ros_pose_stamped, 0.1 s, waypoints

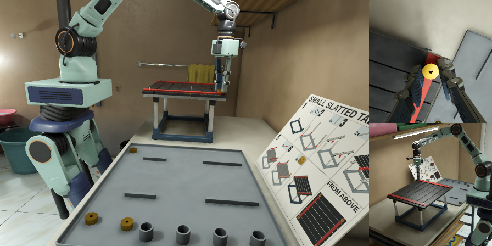R 595 58 251, 1 0 -100, 57 -82 0, 26. Base. Camera 474 -890 362, -2 96 -28, 100 4 5
pose: {position: {x: 0.5954, y: 0.0576, z: 0.2509}, orientation: {x: 0.954, y: 0.300, z: 0.003, w: 0.001}}
gripper: {position: 0.0260}
base: {forward: 0.0000, left: 0.0000, turn_left: 0.000}

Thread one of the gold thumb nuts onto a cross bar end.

pose: {position: {x: 0.5937, y: 0.0574, z: 0.2493}, orientation: {x: 0.997, y: 0.075, z: 0.003, w: 0.001}}
gripper: {position: 0.0162}
base: {forward: 0.0000, left: 0.0008, turn_left: 0.000}
